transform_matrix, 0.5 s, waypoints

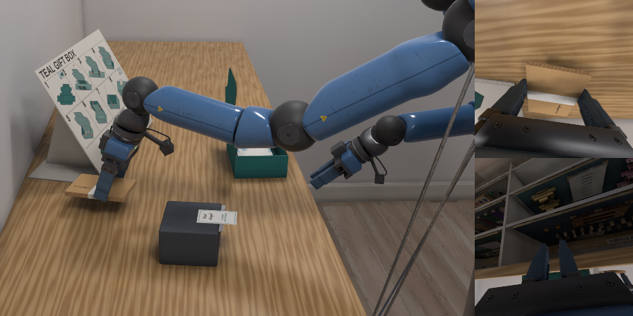R 317 -188 769, 73 0 -68, -3 100 -3, 21. L 758 112 854, 34 -2 -94, 4 100 0, 89. Base. Camera 316 1312 1492, 13 -90 -41, -99 -15 4
right matrix: -0.681 -0.033 0.731 0.317 -0.047 0.999 0.001 -0.188 -0.731 -0.034 -0.682 0.769; gripper: 0.021
left matrix: -0.941 0.037 0.337 0.758 0.034 0.999 -0.015 0.112 -0.337 -0.003 -0.942 0.854; gripper: 0.089
base: 0.000 0.000 0.000

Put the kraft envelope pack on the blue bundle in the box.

right matrix: -0.680 -0.033 0.732 0.317 -0.047 0.999 0.000 -0.188 -0.731 -0.035 -0.681 0.769
left matrix: -0.907 0.225 0.355 0.695 0.185 0.972 -0.143 0.043 -0.378 -0.064 -0.924 0.984; gripper: 0.084
